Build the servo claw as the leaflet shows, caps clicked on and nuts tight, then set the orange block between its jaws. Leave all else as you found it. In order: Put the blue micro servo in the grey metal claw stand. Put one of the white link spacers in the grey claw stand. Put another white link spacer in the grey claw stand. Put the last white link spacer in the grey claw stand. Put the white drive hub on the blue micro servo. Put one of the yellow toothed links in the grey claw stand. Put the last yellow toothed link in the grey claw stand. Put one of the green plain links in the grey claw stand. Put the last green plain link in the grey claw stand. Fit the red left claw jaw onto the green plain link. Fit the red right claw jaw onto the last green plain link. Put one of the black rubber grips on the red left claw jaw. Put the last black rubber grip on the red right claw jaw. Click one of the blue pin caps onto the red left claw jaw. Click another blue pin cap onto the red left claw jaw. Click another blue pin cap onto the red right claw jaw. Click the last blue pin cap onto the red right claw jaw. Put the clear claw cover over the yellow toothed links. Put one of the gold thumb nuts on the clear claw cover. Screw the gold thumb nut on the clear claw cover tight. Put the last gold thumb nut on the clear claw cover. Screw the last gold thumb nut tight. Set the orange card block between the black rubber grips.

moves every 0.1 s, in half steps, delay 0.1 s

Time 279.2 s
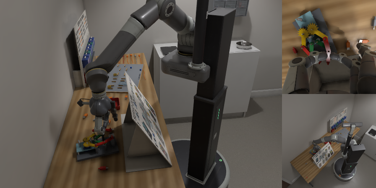C529 R450662463500600499517501599005t500484658i530594676m500512661r470594677e517536508

hold
hold
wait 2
R500500500501498499500
R500502500504498496500
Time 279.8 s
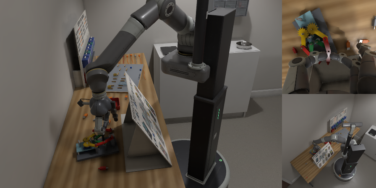C529 R450662463500600499516501599005t500484658i530594676m500512661r470594677e517536508

R500504500
R500506500
R500506500
R501506501
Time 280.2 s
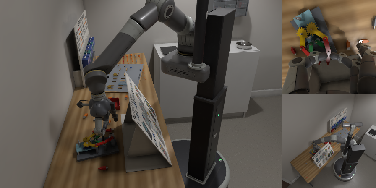C529 R450663463502600501516499599005t500484658i530594676m500512661r470594677e517538508

R500506500
R500506500
hold
hold
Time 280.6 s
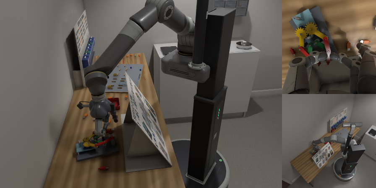C529 R450665463502600501516499599005t500484658i530594676m500512661r470594677e516539507

hold
R500502500
R500506500
R500506500499500501500
R501506501
R501506501
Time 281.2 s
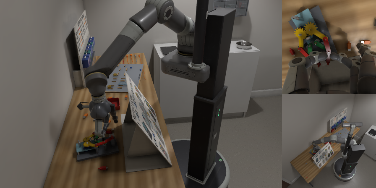C529 R450666463501600500516499599005t500484658i530594676m500512661r470594677e516539507

R499506501500500503500
hold
hold
Rt500506496m500491495
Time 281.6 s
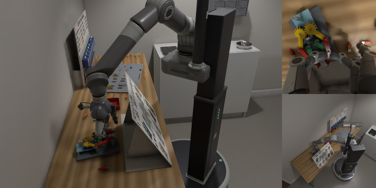C529 R450666463500600500516500599005t500484658i530594676m500512660r470594677e516539507

Rt500502499m500497499
Rt500499500m500501500
Rt500498500m500502500
Rt500496500m500504500
Rt500495500m500504500
Rm500503500
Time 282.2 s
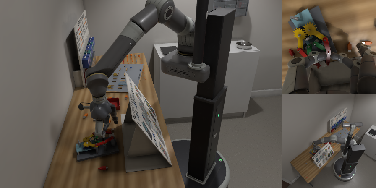C529 R450667463500600500516500599010t500481658i530594676m500515660r470594677e516539507

hold
R501496499t500500501i500509496m500502500r500509496
R501482499t500501500i500519490m500501500r500519490
R501466504t500499500i500520489m500503500r500523486
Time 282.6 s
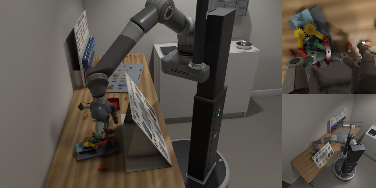C529 R450665463500600500516500599015t500479658i530603672m500517660r470603673e517538507

R499456525500502500500i500518488r500519487
R495458551500504500500t500499500i500513490
R491476579499506499500r500507494
R492496600499508499500i500505495
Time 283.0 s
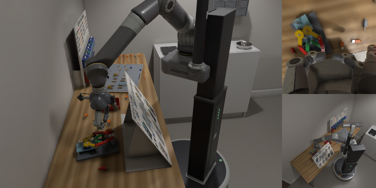C529 R449657473500600499519500598018t500478658i530622660m500520660r470622660e518530513

R490506610500508500500r500503497
R490506610501508499500
R490506610501510499500r500504496
R488508609500510500500
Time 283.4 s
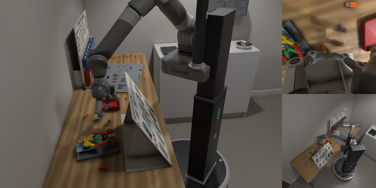C529 R447659495500600499524501597019t500478658i530624657m500520660r470622660e516524521

R488506609500510500500i500501500
R490506610500510500500
R491506609500508500500r500503497
R491506609500508500500
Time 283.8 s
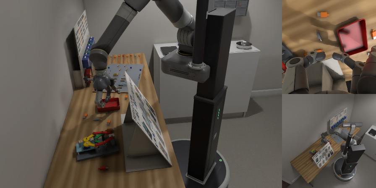C529 R444660519500600499531501595019t500478658i530625656m500520660r470622660e512520531

R490506610500510500500r500505496
R490508610501510499500
R490506610500510500500r500503497
R490506610500510500500
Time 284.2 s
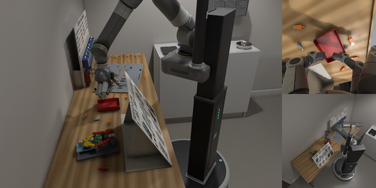C529 R442662543500600498538502593019t500478658i530625657m500520660r470625657e507518541

R490506610501508501500
R491506609501508501500
R490506607500510500500
R490506610500510500500
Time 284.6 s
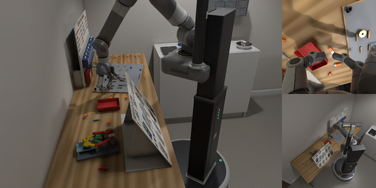C529 R439663567499600498544502590019t500478658i530625657m500520660r470625657e502517553

R490508610500510500500
R491508609500510500500
R488506609500508500500
R488506609501508501500
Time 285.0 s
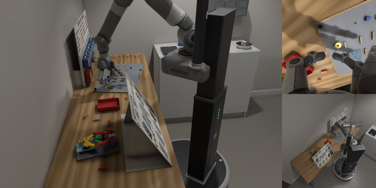C529 R436665595499600498551502586019t500478658i530625657m500520660r470625657e495521568

R491506609501510501500
R491506609499510501500
R490506607499508501500
R490506602501508501500
